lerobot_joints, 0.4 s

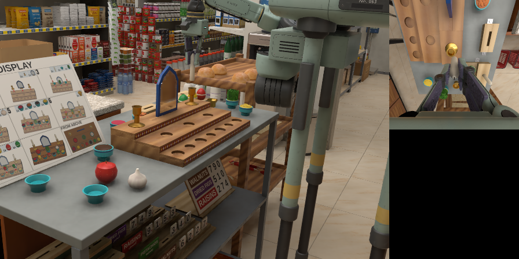R joints 82 111 -64 105 -62 107 -57, 607 -167 227, 0 0 -100, 100 -1 0, 16. Torso joints 611. Base. Camera -164 1206 475, 45 -83 -31, -87 -49 5
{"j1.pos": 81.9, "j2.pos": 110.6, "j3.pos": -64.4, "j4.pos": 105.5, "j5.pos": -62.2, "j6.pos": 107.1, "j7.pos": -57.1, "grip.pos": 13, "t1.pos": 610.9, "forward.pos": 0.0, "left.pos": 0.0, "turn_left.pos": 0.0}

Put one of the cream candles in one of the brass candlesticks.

{"j1.pos": 82.5, "j2.pos": 110.0, "j3.pos": -64.0, "j4.pos": 109.2, "j5.pos": -60.9, "j6.pos": 106.0, "j7.pos": -54.1, "grip.pos": 9, "t1.pos": 610.9, "forward.pos": -0.2, "left.pos": -0.1, "turn_left.pos": 0.0}
